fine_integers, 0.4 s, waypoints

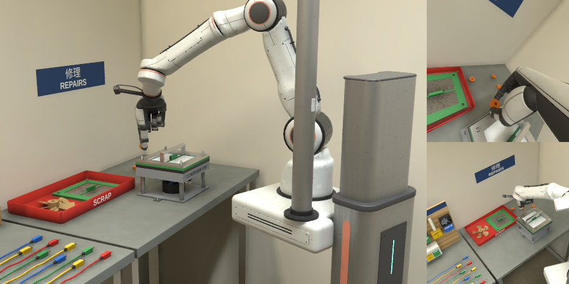R 647 178 166, 2 1 -100, 88 -48 1, 10, tips 21 44 176, 22 87 178, 9 64 89, -14 60 80, -31 59 72. Base. Camera -953 1188 605, 75 -62 -23, -64 -77 0
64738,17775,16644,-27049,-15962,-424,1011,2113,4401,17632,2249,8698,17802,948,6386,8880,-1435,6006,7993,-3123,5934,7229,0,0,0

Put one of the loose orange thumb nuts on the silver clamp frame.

48453,16470,20015,-30080,-8907,-15,0,2320,6413,17063,2512,6886,17207,941,6388,8869,-1466,6039,7974,-3032,5859,7298,-21,-10,-1
